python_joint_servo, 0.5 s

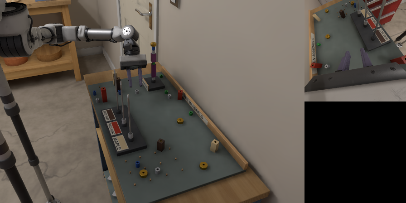R joints -75 72 91 113 65 75 66, 642 -29 108, -12 -72 -69, -99 17 0, 32. Torso joints 664. Base. Camera 390 -927 685, 28 76 -58, 94 -34 0
arm.servo_j([-1.304, 1.265, 1.591, 1.968, 1.128, 1.301, 1.158])
arm.gripper.move(0.032)
torso.move(0.664)
base.move(0.000, 0.000, 0.000)

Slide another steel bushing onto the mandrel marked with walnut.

arm.servo_j([-1.357, 1.220, 1.630, 1.788, 1.138, 1.364, 1.346])
